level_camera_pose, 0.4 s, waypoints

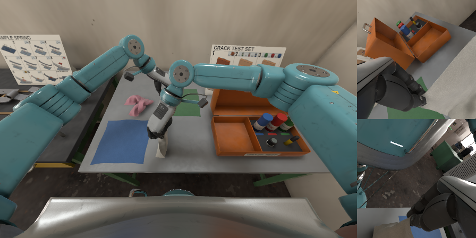R -61 383 202, -7 100 0, -67 -5 -74, 0, tips 11 41 124, 19 48 125, 4 51 126. L -63 382 400, -7 100 0, -100 -7 0, 0, tips 14 -42 125, 21 -50 125, 5 -47 125. Base. Head 0 54. Camera 1400, 0 81 58, 100 0 0
R485596300493600500433495426000t500500500i500500500m500500500 L484596350493600500400493500000t500500500i500500500m500500500 B500500500 E500500

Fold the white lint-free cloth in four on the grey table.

R492600300492600500433494426000t507522491i500486494m500492496 L492600350492600500400492500000t504478491i498516493m500506497
